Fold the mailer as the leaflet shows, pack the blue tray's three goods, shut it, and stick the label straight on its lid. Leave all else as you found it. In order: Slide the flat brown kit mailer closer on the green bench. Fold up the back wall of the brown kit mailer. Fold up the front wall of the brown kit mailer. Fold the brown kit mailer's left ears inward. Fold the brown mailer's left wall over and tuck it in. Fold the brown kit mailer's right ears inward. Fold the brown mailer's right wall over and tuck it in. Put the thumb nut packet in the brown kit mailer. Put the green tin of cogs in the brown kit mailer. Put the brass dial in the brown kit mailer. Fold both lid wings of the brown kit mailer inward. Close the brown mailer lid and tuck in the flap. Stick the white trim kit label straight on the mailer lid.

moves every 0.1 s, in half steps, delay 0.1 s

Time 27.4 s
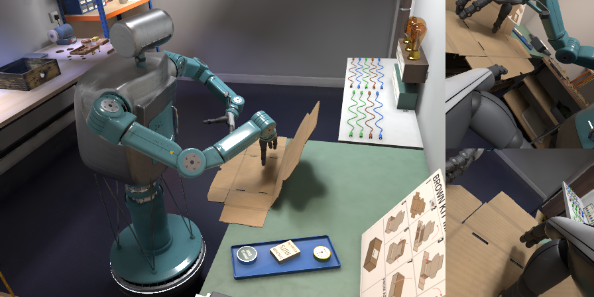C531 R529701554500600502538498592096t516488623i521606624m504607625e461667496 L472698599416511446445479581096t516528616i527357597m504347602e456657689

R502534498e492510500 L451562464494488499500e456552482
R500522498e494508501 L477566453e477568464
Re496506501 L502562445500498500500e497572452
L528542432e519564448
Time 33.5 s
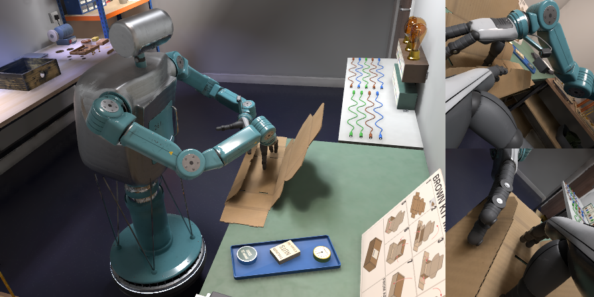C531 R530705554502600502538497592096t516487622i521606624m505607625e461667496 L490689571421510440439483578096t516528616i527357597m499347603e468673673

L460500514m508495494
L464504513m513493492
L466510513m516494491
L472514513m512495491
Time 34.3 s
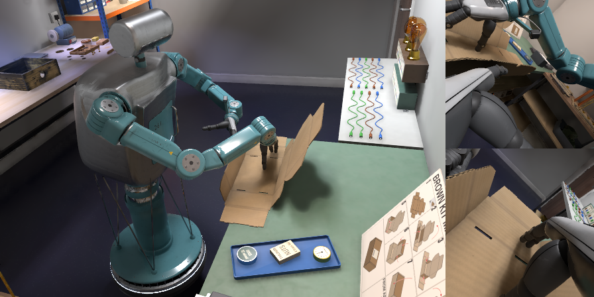C531 R530705554502600503538497592096t515487622i521606624m504607625e461667496 L477691577421510440439482577096t516528616i527357597m511343597e459669681

Rm501491502
Lm499501501
hold
Lm499499499
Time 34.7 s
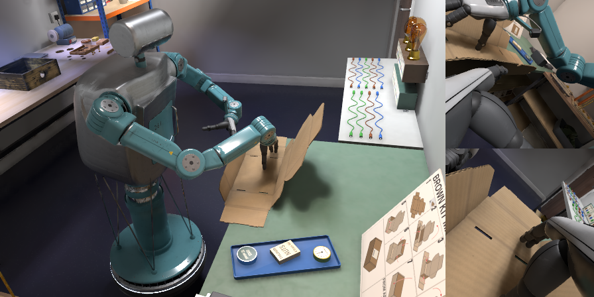C531 R530705554502600503538497592096t515487622i521606624m504606625e461667496 L477692577421510440439482577096t516528616i527357597m505346602e459669681

Lm499497496
R498520498497500505500 L504502520500502500500
R498518500491500506500 L511504561502506502500m500499498
R498516498487500507500e511484504 L515508593506510501500e498446535
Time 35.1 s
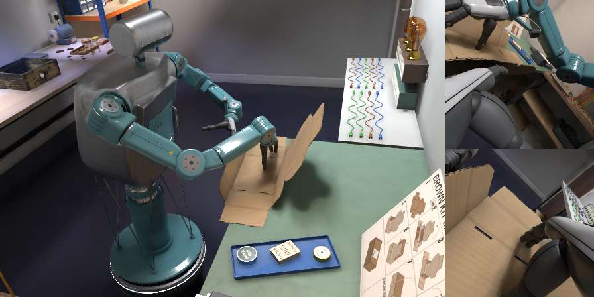C531 R530705554502600503538497592096t515488622i521606624m505606625e461667496 L477692578420510440439482578096t516528616i527357597m504347602e458668682

Rm500492502 L517508603506512501500m500497497
Rt500498500 L519514602504510501500
Rt500496500m500493502 L525526599502506502500m500498497
Rm500494502 L529540592m500501501
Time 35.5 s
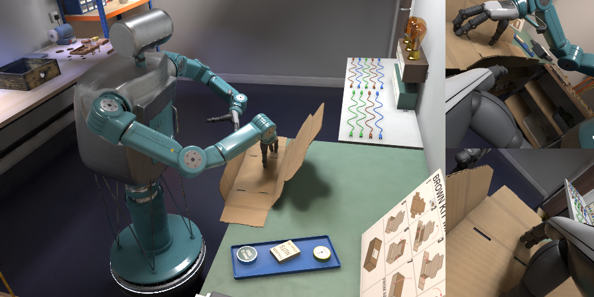C531 R530704554501600500538500592096t516491623i521606624m504605625e462665496 L480693599417512446445479581096t516528616i527357597m504345601e458658688

L532548584
L535562569
Rm500494502 L539580546
L548578516
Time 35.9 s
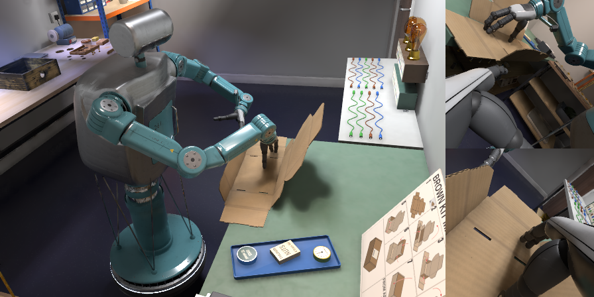C531 R530704554501600500538499592096t515488623i521606624m504605625e462665496 L487703617416512447445478581096t516528616i527357597m504346602e457660687

Rm500495502 L562546493502502500500
L572516481
L577504477
Rm500495502 L564502482
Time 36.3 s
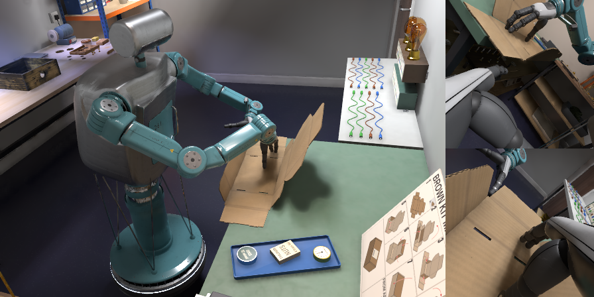C531 R530704554501600500538499592096t515488623i521606624m504605625e462665496 L499713617416512447446478581096t516528616i527357597m504346602e465672675

Rm500496502 L535502489
hold
Rm500496501
R497520496
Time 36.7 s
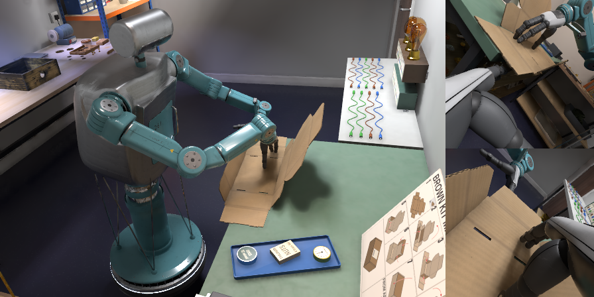C531 R530704554502600500538499592096t515488623i521606624m504605626e462665496 L507714615416512447446478581096t516528616i527357597m504346602e472674669

Rm500497501 L502498502
L503476506e499484518
L504452511e496470531
L508438509504502501500
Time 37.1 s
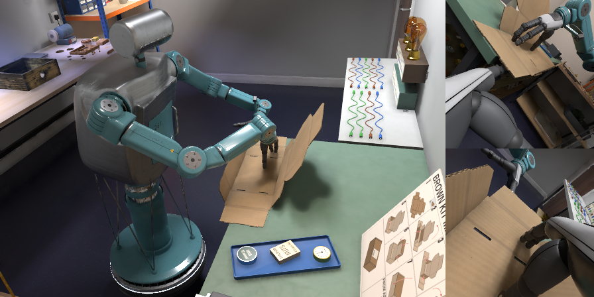C531 R530704554501600500538499592096t515488623i521606624m504605625e462665496 L507710615416512447446478581096t516528616i527357597m504346602e472673670

Rm500498502 L513436502506502501500
L513436492508504500500i500499499
L511438484511504502500
L511440473510504500500i504498498
